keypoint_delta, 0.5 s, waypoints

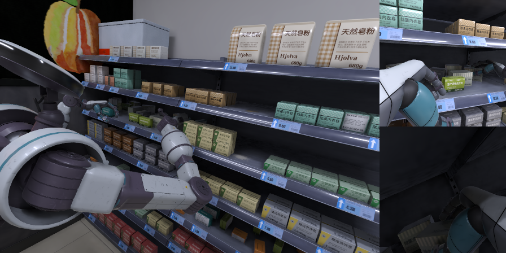R -44 316 1288, -15 40 91, 89 -36 30, 58, tips 22 20 153, 31 97 154, 5 99 155. L -479 318 1222, 71 69 -11, -52 41 -75, 51, tips 22 -23 153, 30 -93 155, 6 -94 154. Base. Camera 1501, 3 26 96, 100 -10 0

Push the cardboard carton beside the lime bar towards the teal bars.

R486477487494490510517453511t500489500i498508500m501506499 L549495485516497530497494528t500500500i500500500m500500500 B500500500
